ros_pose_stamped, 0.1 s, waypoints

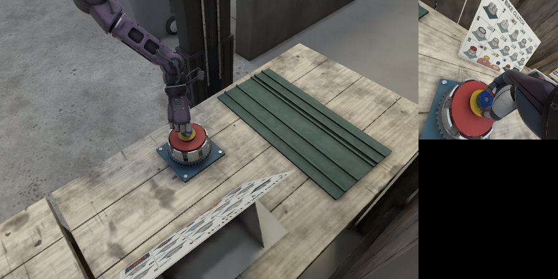R 325 -412 122, -1 1 -100, 85 -52 -1, 16, tips 7 19 104, 15 59 105, 5 36 62, -8 34 56, -17 33 51. Base. Camera 842 -694 792, -51 36 -78, 63 78 -5
pose: {position: {x: 0.3251, y: -0.4125, z: 0.1222}, orientation: {x: -0.873, y: -0.487, z: 0.001, w: 0.004}}
gripper: {position: 0.0162}
thumb: {thumb_x: 0.0073, thumb_y: 0.0188, thumb_z: 0.1039}
index: {index_x: 0.0150, index_y: 0.0588, index_z: 0.1054}
middle: {middle_x: 0.0051, middle_y: 0.0364, middle_z: 0.0621}
ring: {ring_x: -0.0081, ring_y: 0.0343, ring_z: 0.0556}
little: {little_x: -0.0175, little_y: 0.0334, little_z: 0.0506}
base: {forward: 0.0000, left: 0.0000, turn_left: 0.000}

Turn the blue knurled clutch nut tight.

pose: {position: {x: 0.3252, y: -0.4123, z: 0.1224}, orientation: {x: -0.872, y: -0.489, z: -0.002, w: 0.003}}
gripper: {position: 0.0123}
thumb: {thumb_x: 0.0153, thumb_y: 0.0148, thumb_z: 0.1039}
index: {index_x: 0.0120, index_y: 0.0618, index_z: 0.1054}
middle: {middle_x: 0.0051, middle_y: 0.0365, middle_z: 0.0624}
ring: {ring_x: -0.0082, ring_y: 0.0342, ring_z: 0.0548}
little: {little_x: -0.0172, little_y: 0.0334, little_z: 0.0507}
base: {forward: 0.0000, left: 0.0002, turn_left: -0.001}
